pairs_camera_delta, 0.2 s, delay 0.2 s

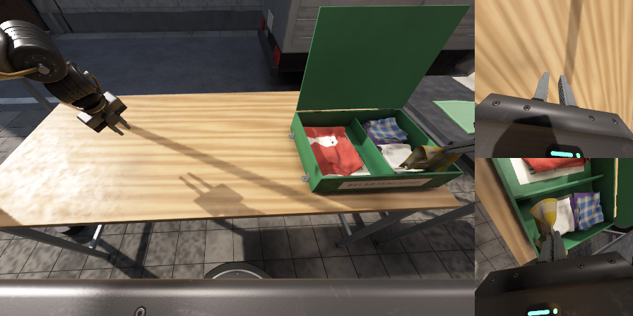R 633 -24 528, -12 19 98, 1 -98 19, 3. L -392 -100 603, -2 35 93, 58 -76 30, 20. Base. Head 0 52. Camera 1371, 0 -61 -79

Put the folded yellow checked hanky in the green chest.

R: position x=+1 y=+8 z=+8 rotation rx=-1.3 ry=-0.2 rz=+0.2 grip=-3 | L: position x=+0 y=+0 z=+0 | base forward=+0 left=+0 turn_left=+0.0
